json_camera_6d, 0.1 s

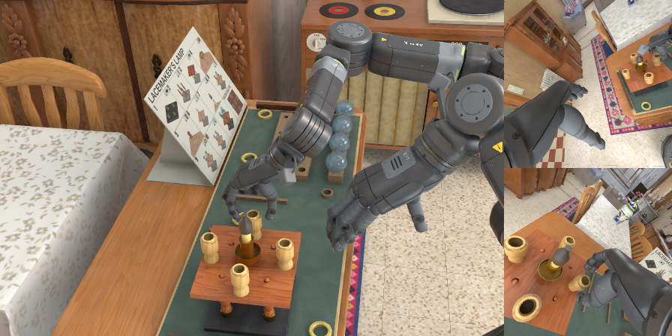R 1 90 1178, 4 79 61, -98 -10 19, 50, tips 15 14 124, 24 79 126, 7 79 125, -10 40 66, -21 39 59. L 172 81 796, 6 79 61, 100 -7 0, 96, tips 15 12 123, 21 -106 124, 4 -106 125, -13 -107 122, -28 -104 102. Base. Camera 994, -6 -79 -61
{"right": {"position": [0.001, 0.090, 1.178], "rotation": [-0.215, 0.601, -0.770, -0.976, -0.099, 0.195], "gripper": 0.050, "thumb": [0.015, 0.014, 0.124], "index": [0.024, 0.079, 0.126], "middle": [0.007, 0.079, 0.125], "ring": [-0.010, 0.040, 0.066], "little": [-0.021, 0.039, 0.059]}, "left": {"position": [0.172, 0.081, 0.796], "rotation": [-0.044, -0.612, 0.790, 0.997, -0.073, -0.001], "gripper": 0.096, "thumb": [0.015, 0.012, 0.123], "index": [0.021, -0.106, 0.124], "middle": [0.004, -0.106, 0.125], "ring": [-0.013, -0.107, 0.122], "little": [-0.028, -0.104, 0.102]}, "base": [0.000, 0.000, 0.000]}

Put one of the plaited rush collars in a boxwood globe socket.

{"right": {"position": [0.002, 0.057, 1.148], "rotation": [-0.215, 0.600, -0.770, -0.976, -0.099, 0.195], "gripper": 0.050, "thumb": [0.015, 0.014, 0.124], "index": [0.024, 0.080, 0.126], "middle": [0.007, 0.080, 0.125], "ring": [-0.010, 0.041, 0.066], "little": [-0.021, 0.039, 0.059]}, "left": {"position": [0.172, 0.081, 0.796], "rotation": [-0.045, -0.611, 0.790, 0.997, -0.073, 0.000], "gripper": 0.096, "thumb": [0.015, 0.012, 0.123], "index": [0.021, -0.106, 0.124], "middle": [0.004, -0.106, 0.125], "ring": [-0.013, -0.107, 0.122], "little": [-0.028, -0.104, 0.102]}, "base": [0.000, 0.000, 0.000]}
